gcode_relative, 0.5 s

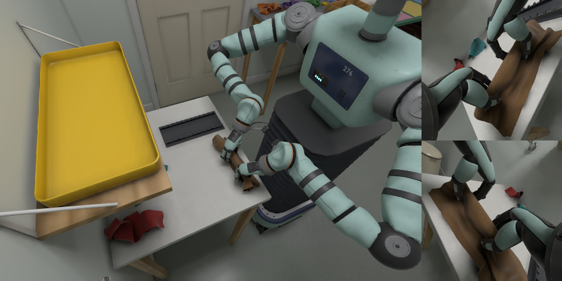R 414 -18 29, -1 7 -100, 93 37 2, 17, tips 13 24 103, 18 53 105, 3 53 105. L 412 77 29, -1 -7 -100, -93 36 -2, 5, tips 14 -29 104, 17 -50 104, 3 -44 104. Base. Camera 676 337 709, -26 -53 -80, -91 40 3

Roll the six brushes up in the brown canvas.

T1 G91 G1 X9.0 Y0.0 Z25.5 A1.2 B-2.7 C0.0 S10.1
T1 M100 (thumb) 0.3 2.8 0.3
T1 M100 (index) 0.0 -1.4 -0.3
T1 M100 (middle) 0.0 -1.9 0.2
T2 G91 G1 X9.3 Y-0.1 Z26.1 A-1.0 B-2.7 C0.1 S2.5
T2 M100 (thumb) -0.1 -1.3 0.0
T2 M100 (index) -0.1 1.2 0.1
